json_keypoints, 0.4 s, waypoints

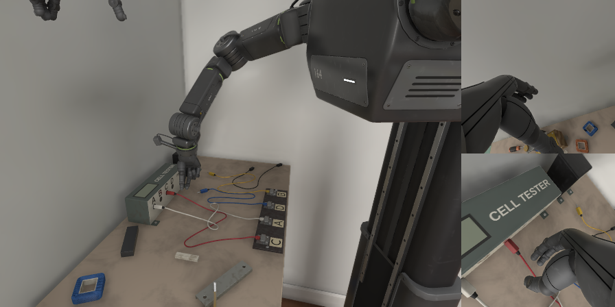R 416 -305 80, 11 42 -90, -16 -89 -43, 24, tips 12 21 104, 20 58 105, 5 58 105, -8 34 55, -18 33 50. L 510 -15 531, 0 0 -100, -100 0 0, 81, tips 13 10 103, 18 -89 104, 3 -90 105, -11 -90 102, -24 -88 86. Base. Camera 336 434 487, -9 -92 -37, -100 9 1
{"right": {"points": [402.9, -354.5, 188.5, 419.1, -284.9, 89.5, 412.2, -324.2, 70.6], "thumb": [12.4, 21.1, 104.3], "index": [19.9, 57.8, 105.5], "middle": [5.2, 58.0, 105.4], "ring": [-7.9, 33.7, 55.2], "little": [-17.8, 32.7, 50.0]}, "left": {"points": [510.5, -15.0, 650.8, 459.9, -14.9, 530.9, 560.5, -14.9, 530.7], "thumb": [12.6, 10.3, 103.3], "index": [17.7, -89.1, 104.2], "middle": [3.3, -89.6, 105.2], "ring": [-10.5, -90.1, 102.1], "little": [-23.7, -87.9, 85.7]}, "base": [0.0, 0.0, 0.000]}

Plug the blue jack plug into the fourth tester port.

{"right": {"points": [337.1, -425.9, 181.6, 332.5, -379.0, 69.1, 345.6, -419.9, 60.1], "thumb": [12.6, 21.0, 104.3], "index": [20.2, 58.0, 105.6], "middle": [5.2, 58.1, 105.4], "ring": [-7.9, 33.7, 55.3], "little": [-17.4, 32.7, 49.8]}, "left": {"points": [510.8, -15.0, 650.8, 460.2, -14.8, 530.9, 560.8, -14.8, 530.6]}, "base": [0.0, 0.1, 0.000]}
